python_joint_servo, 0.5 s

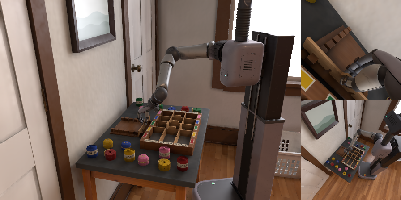R joints 86 31 58 96 -139 -66 114, 527 -93 44, 0 0 -100, 91 -42 0, 1, tips 12 31 105, 17 43 103, 4 46 106, -11 47 102. Torso joints 765. Base. Camera 659 1192 679, -12 -92 -36, -99 14 -2
arm.servo_j([1.499, 0.536, 1.015, 1.684, -2.433, -1.157, 1.993])
arm.gripper.move(0.001)
arm.move_thumb(0.012, 0.031, 0.105)
arm.move_index(0.017, 0.043, 0.103)
arm.move_middle(0.004, 0.046, 0.106)
arm.move_ring(-0.011, 0.047, 0.102)
torso.move(0.765)
base.move(0.000, 0.000, 0.000)

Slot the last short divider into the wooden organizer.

arm.servo_j([1.644, 0.596, 1.044, 1.808, -2.319, -1.227, 1.928])
arm.gripper.move(0.000)
arm.move_thumb(0.015, 0.046, 0.100)
arm.move_index(0.017, 0.031, 0.096)
